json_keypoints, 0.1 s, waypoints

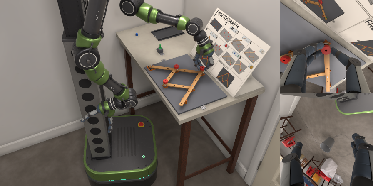R -81 -238 718, -52 -11 -85, 85 -6 -52, 126, tips 0 -75 146, 12 74 147, -12 74 147. L 494 -9 861, 0 0 -100, 77 -64 0, 16, tips 0 18 145, 12 -14 146, -12 -16 146. Base. Camera 125 -1244 1869, 2 73 -69, 100 -6 -4
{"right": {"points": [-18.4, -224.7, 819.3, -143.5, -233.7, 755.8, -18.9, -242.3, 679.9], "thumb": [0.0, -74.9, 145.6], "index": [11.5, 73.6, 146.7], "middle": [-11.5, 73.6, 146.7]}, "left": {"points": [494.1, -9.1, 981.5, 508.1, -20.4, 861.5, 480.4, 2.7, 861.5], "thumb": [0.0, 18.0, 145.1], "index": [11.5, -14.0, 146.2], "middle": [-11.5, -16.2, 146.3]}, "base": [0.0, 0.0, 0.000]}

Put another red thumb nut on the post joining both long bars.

{"right": {"points": [-19.3, -224.8, 819.7, -144.0, -233.6, 755.6, -19.1, -241.8, 680.3]}, "left": {"points": [494.3, -9.3, 979.1, 502.3, -15.5, 859.1, 485.7, -1.9, 859.2], "thumb": [0.0, 8.8, 141.8], "index": [11.5, -7.1, 143.7], "middle": [-11.5, -8.5, 143.5]}, "base": [0.0, -0.1, 0.000]}
